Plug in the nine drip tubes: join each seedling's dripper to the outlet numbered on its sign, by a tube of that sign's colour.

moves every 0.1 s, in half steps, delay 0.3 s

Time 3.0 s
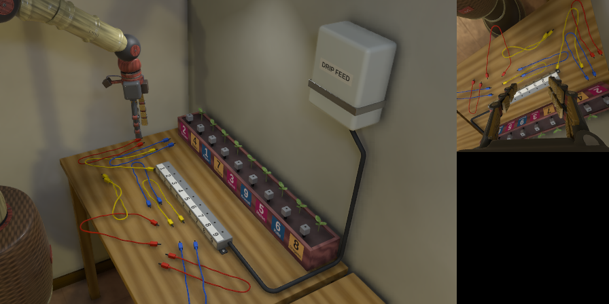C534 R431719608508600498496502600070e361594544

R498600578503516495500
R497596574503510495500
R499584567502506496500
R498558550
R499532531
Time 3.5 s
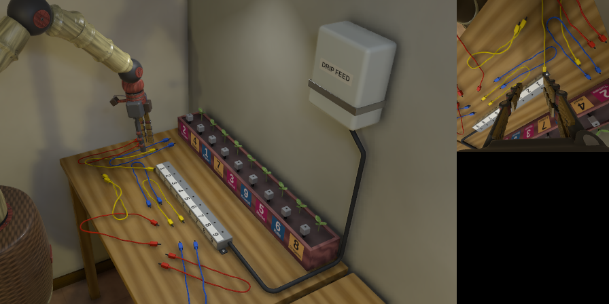C534 R431748630513599497512501599050e372610566

R500510513
hold
hold
R499496498
hold
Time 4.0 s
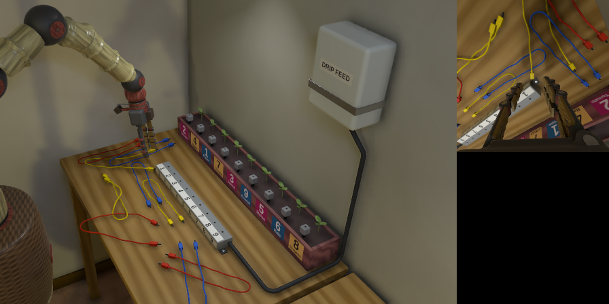C534 R431760640514599497514501599050e376622578

R499496498
R498492497
hold
hold
hold
